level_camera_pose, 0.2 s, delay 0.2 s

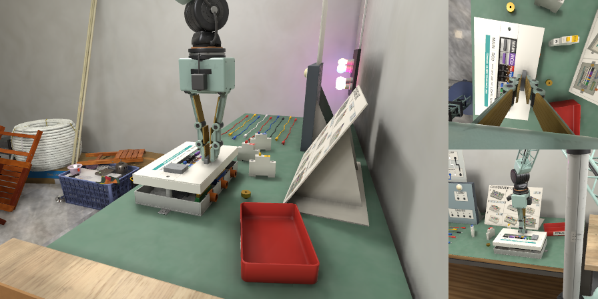R -38 244 722, 1 100 0, 94 -1 -34, 11. Base. Camera 1202, 0 31 95, 100 0 0
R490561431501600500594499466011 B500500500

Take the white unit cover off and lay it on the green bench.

R487546426500600501598500481000
